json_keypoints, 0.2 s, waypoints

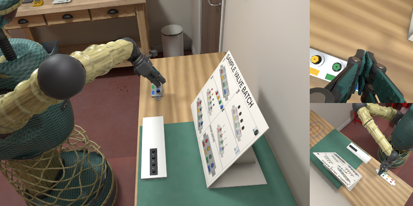R 639 139 72, 52 14 -85, 26 -97 0, 2. Base. Camera 839 -838 766, -18 75 -64, 98 15 -10
{"arm": {"points": [577.0, 122.3, 173.9, 636.2, 149.2, 72.4, 641.8, 127.9, 72.5]}, "base": [0.0, 0.0, 0.000]}

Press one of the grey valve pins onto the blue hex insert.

{"arm": {"points": [577.0, 122.2, 173.9, 636.4, 148.1, 72.4, 641.6, 128.8, 72.5]}, "base": [-0.2, 0.0, 0.000]}
